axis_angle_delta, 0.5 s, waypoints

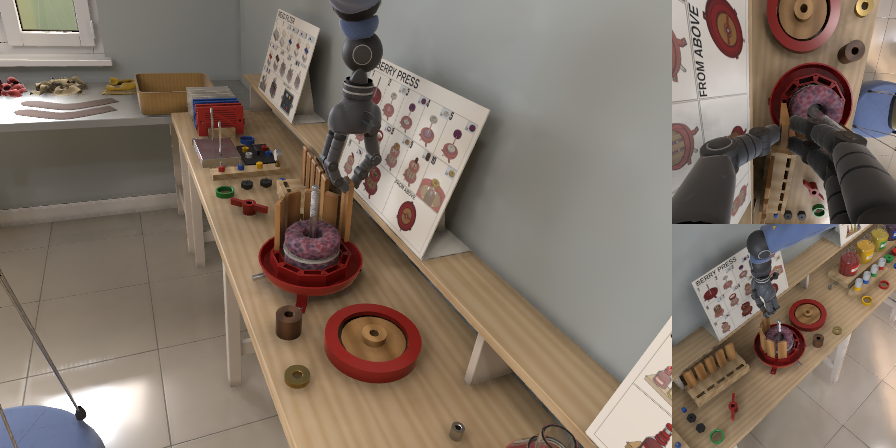R 845 -264 1022, 0 -1 -100, -99 15 0, 7, tips 0 -15 176, 15 15 178, -15 14 178. Base. Camera 306 -1027 1452, 48 72 -50, 85 -52 8

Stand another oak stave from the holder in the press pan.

position: -0.1 -0.2 -0.9; rotation: 0.19 -0.97 -0.13 0.3; gripper: 0.0; thumb: 0.0 1.3 -0.6; index: 0.0 -1.0 -0.4; middle: 0.0 -1.2 -0.5
base: 0.0 0.0 0.0
